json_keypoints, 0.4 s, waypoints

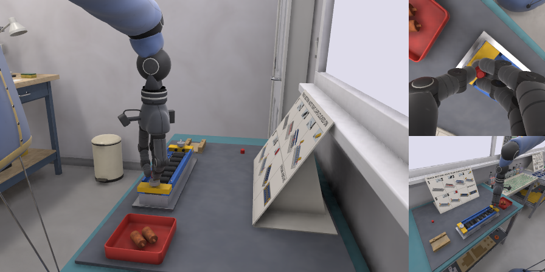R 604 -183 113, -3 4 -100, -36 93 5, 1, tips 0 -12 176, 15 12 178, -15 10 177. Base. Camera 665 -941 442, 8 95 -30, 100 -8 1
{"arm": {"points": [607.4, -187.7, 233.0, 607.8, -192.3, 112.6, 600.2, -173.1, 113.6], "thumb": [0.0, -12.2, 176.0], "index": [15.2, 12.1, 178.2], "middle": [-15.2, 9.9, 177.3]}, "base": [0.0, 0.0, 0.000]}

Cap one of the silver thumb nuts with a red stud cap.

{"arm": {"points": [607.2, -187.2, 226.9, 607.6, -191.3, 106.6, 600.3, -172.7, 107.5], "thumb": [0.0, -6.5, 174.0], "index": [15.2, 5.7, 176.0], "middle": [-15.2, 5.7, 176.0]}, "base": [0.1, 0.0, 0.000]}
